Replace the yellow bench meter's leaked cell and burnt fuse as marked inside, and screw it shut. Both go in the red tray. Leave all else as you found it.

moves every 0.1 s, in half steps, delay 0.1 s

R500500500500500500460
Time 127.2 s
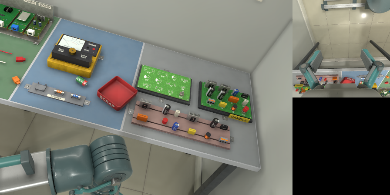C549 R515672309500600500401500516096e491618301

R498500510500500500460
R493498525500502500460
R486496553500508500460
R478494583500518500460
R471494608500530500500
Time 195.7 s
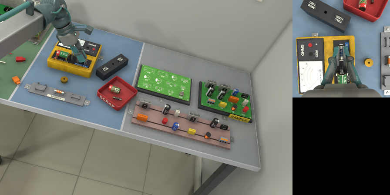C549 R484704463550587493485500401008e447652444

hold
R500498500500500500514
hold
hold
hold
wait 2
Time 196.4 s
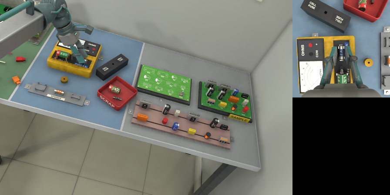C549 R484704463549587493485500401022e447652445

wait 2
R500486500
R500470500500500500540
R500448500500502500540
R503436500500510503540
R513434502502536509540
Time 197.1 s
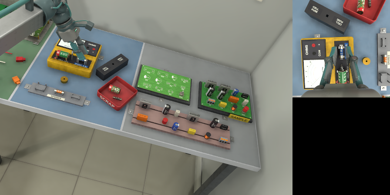C549 R484698463549587492485500401025e447648444

R527442503506566516534
R544468506509592522500
R558490510513606523500
R565514511517614522500
R566528513523616519500
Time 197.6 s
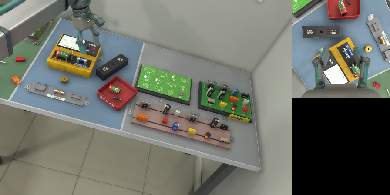C549 R492690465528593476433501426063e463636454

R563538513525618515500
R562542511528618510500
R560546512528616504500
R559548514530616500500
R556546514528610496500
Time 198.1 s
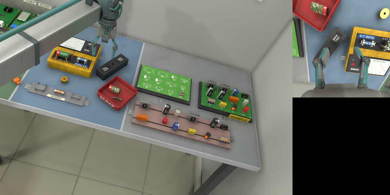C549 R506698467500599484400501505063e491640456

R552544512524602491500
R542538510517574492500
R534530507510546493500
R521518505506522497500
R510508502
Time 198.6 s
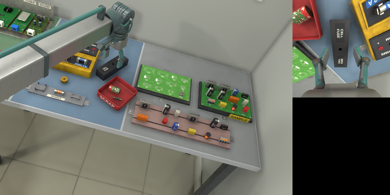C549 R516707470500600500421500561064e502647449

hold
hold
hold
R499506501500498500500
R497516500
R497524500499498499500
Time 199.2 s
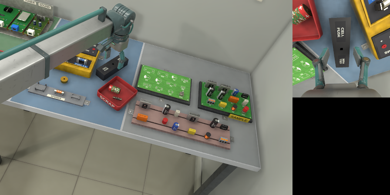C549 R517708470500600500422500562064e503649449

R500528500
R500526500
R500522500
hold
R500506500
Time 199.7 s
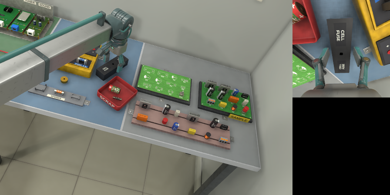C549 R516713470500600500421500562064e502653449

hold
R500500500500500500477
hold
hold
hold
hold
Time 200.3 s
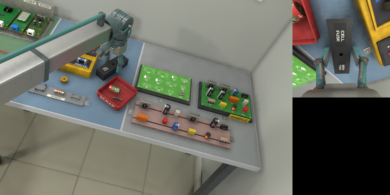C549 R516714470500600500421500562053e502654449

hold
hold
hold
R500500500500500500493
hold
hold
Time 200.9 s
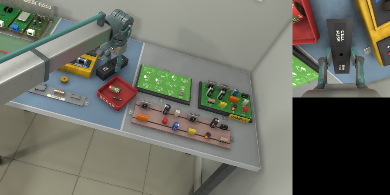C549 R516714470500600500421500562045e502654449

R500500500500500500504
hold
hold
R500486500
R500470500
R500444500500498500500
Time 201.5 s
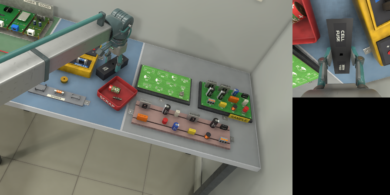C549 R516712470500600500421500562045e502654449

R497426500500492500500
R492414500500466500500
R482410498500438500500
R466414496500408500500
R451418494500392500500
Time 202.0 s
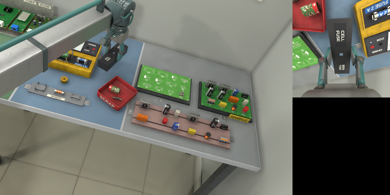C549 R514696470500600500409500541045e501640449

R430430491499382501500
R417442489499380501500
R406462489500380500500
R400478489500380500500
R397494489500380500500
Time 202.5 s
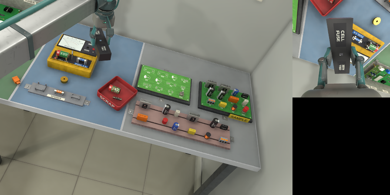C549 R498683468500600500410500456045e487627447

R397508489499380501500
R407522490499388501500
R418532491500400500500
R442536493501430501500
R463534496501458501500
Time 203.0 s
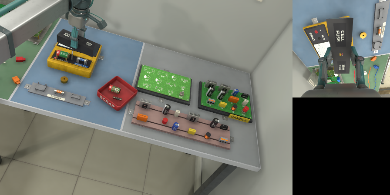C549 R477686465500600500473500404045e467628444

R485524498
hold
hold
hold
R501512499
R503526500
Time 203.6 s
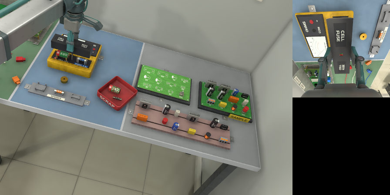C549 R474690465500600500485500401045e463633442

R503540500
R501544501
R500544500
R500540500
R500534500
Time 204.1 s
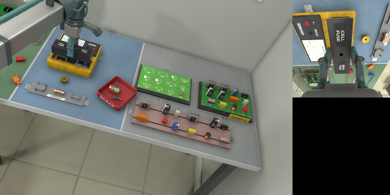C549 R474697465500600500485500401045e464639443

R500528500
R500522500
R500518500
hold
hold
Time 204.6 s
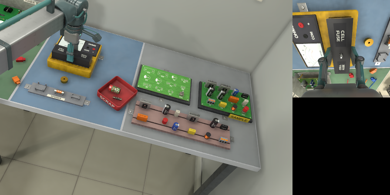C549 R474704465500600500485500401045e464645443

hold
R500502500499500499517
hold
hold
hold
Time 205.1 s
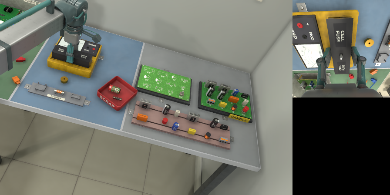C549 R474704465500600500485500401057e464645443

hold
R500500500
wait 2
R500488500
R500474500
R500452494500496500500
R498442483500490500500
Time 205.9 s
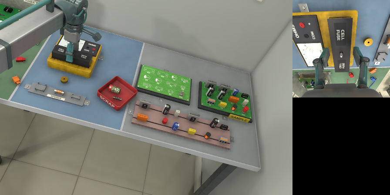C549 R474702465500600500485500401062e463644443

R492442456500478500500
R488456427500466500479
R484490406500458500500
R486524402500456500500
R488558419500456500500
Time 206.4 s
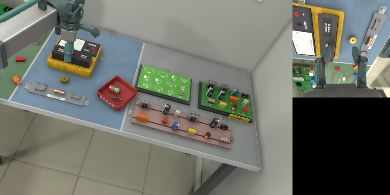C549 R472693452501600500507500400050e461635432

R491576443500460500500
R494572470499470501500
R498554486499482501500
R500530497
hold
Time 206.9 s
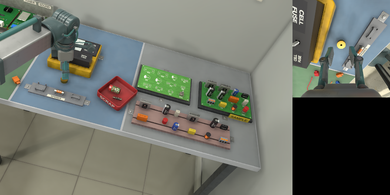C549 R471707442500600500530500405041e459647420

hold
R500500500
hold
R499502499
R499512499501502499500
R499524499501504499500
R500536500
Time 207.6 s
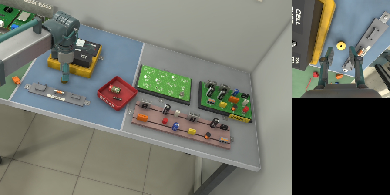C549 R471708442500600500530500405041e459649420

R500540500
R500536500500502500500
R500528500
R500516500
hold
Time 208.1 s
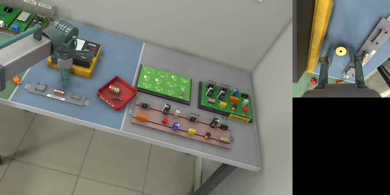C549 R471716442500600500528500404041e459655420

hold
R500500500500500500476
hold
hold
hold
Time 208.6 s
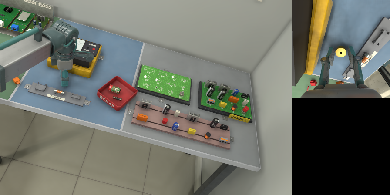C549 R471717442500600500528500404030e459656420

hold
hold
hold
hold
R500486500
R500470500
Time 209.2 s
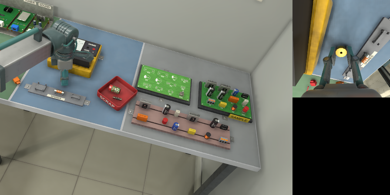C549 R471717442500600500528500404027e459656420

R500446500
R499428501500496500500
R501416510500484500500
R503410524500466500500
R508416553500448500500
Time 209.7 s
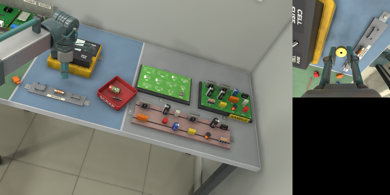C549 R471705442500600500531500405027e459646420

R512428578500436500500
R514452598500432500500
R516476600499436501500
R514500577500452500500
R509514549500472500500
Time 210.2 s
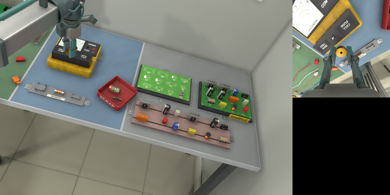C549 R473691459500600500569500428027e462634436

R503516521
R501508507500496500500
hold
hold
hold
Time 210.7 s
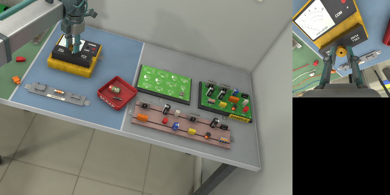C549 R474693465500600500578500437027e463636443

R500506500
R499512501
R499518501
R497518500
R499518499
R500514500
